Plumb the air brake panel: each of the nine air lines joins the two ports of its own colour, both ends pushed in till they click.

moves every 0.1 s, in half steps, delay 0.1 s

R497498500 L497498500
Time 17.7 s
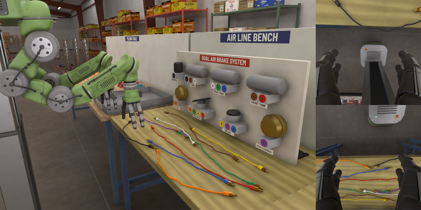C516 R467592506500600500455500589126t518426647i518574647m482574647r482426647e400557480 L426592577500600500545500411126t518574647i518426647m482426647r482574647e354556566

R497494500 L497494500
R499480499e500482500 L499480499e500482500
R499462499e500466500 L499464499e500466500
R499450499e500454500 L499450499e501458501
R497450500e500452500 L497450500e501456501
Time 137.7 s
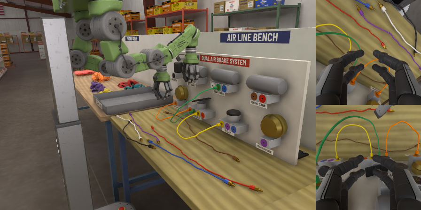C516 R543563585497600499458499591018t519483647i518517647m482517647r482483647e490527538 L502586580499600498411500546018t519517647i518483647m482483647r482517647e428541588

hold
hold
R497500500
hold
hold
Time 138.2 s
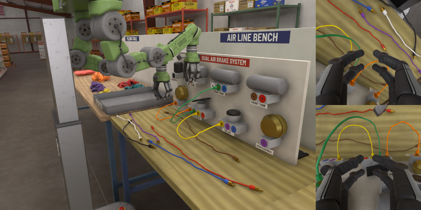C516 R544562584497600499458500591018t519483647i518517647m482517647r482483647e491525538 L502585579499600498411500545018t519517647i518483647m482483647r482517647e428540588

hold
hold
R496498499 L497498500
R494498500
L497498500
hold
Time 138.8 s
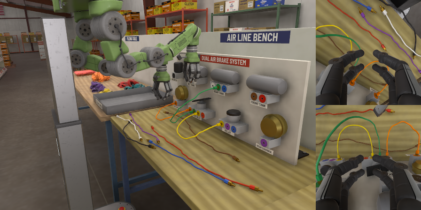C516 R544562585497600499458500591018t519483647i518517647m482517647r482483647e491525538 L502585579499600498411500545018t519517647i518483647m482483647r482517647e428540588

hold
B500497500
B500489500
B500478500
B501466500
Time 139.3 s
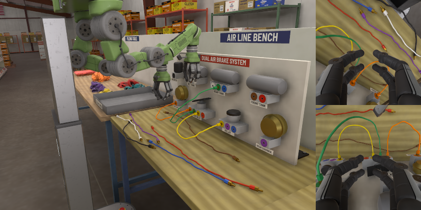C516 R545562583497600498458500591018t519483647i518517647m482517647r482483647e491525536 L503585577499600497411501545018t519517647i518483647m482483647r482517647e429540586

B501456500
B501449500
B501444500
B501443500
B501444500
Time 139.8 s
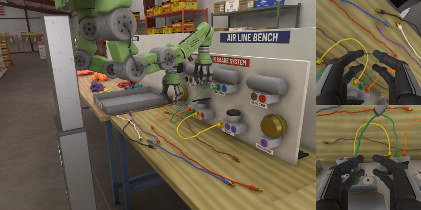C516 R559562556497600499458500591018t519483647i518517647m482517647r482483647e506525509 L517585550499600498411500545018t519517647i518483647m482483647r482517647e443540559

B501448500
B501455500
R496498504 B501464500
B500473500
B500485500
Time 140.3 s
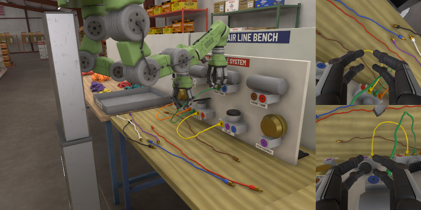C516 R569562537497600499458499591018t519483647i518517647m482517647r482483647e515525492 L528585531499600498411500545018t519517647i518483647m482483647r482517647e452540542

hold
hold
hold
hold
hold
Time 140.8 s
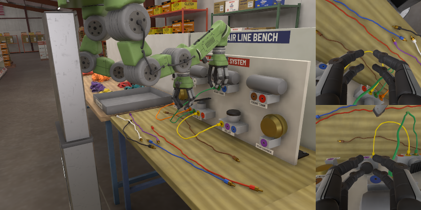C516 R569562537497600499458500591018t519483647i518517647m482517647r482483647e517525489 L528585531499600498411500545018t519517647i518483647m482483647r482517647e454540539

hold
hold
hold
hold
hold
